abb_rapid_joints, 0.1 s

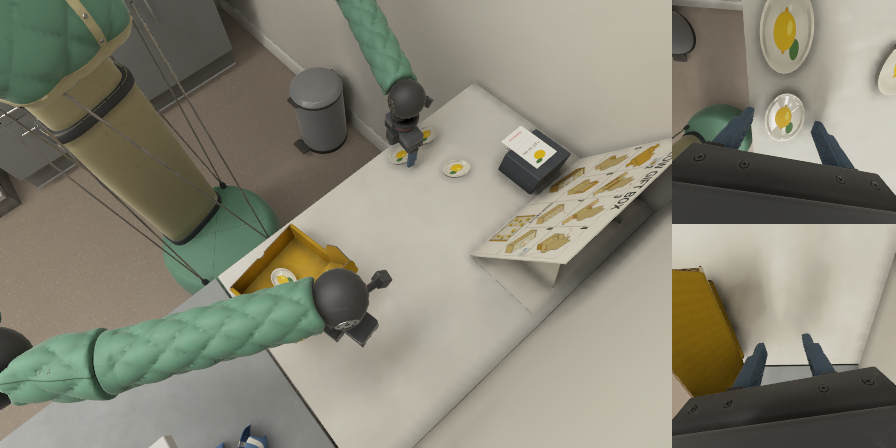R joints 55 27 -71 83 59 -87 -36, 830 -85 175, 0 0 -100, 100 -5 0, 50. L joints 19 50 -45 94 50 -76 97, 649 413 24, 0 -1 -100, 91 -42 0, 81. Torso joints 945. Base. Camera 961 -180 967, -32 30 -90, 81 58 -10
T_ROB_R: MoveAbsJ [54.6,26.9,-71.2,82.6,58.6,-86.5,-35.8], vmax, fine, tool0;
T_ROB_R: g_MoveTo 49.8;
T_ROB_L: MoveAbsJ [19.2,50.0,-44.8,94.3,49.9,-76.3,96.9], vmax, fine, tool0;
T_ROB_L: g_MoveTo 80.5;
Set_torso [945.4];
Set_base [0.0,0.0,0.0];

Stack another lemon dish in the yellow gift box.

T_ROB_L: MoveAbsJ [19.0,49.5,-45.0,93.4,49.3,-75.6,96.7], vmax, fine, tool0;
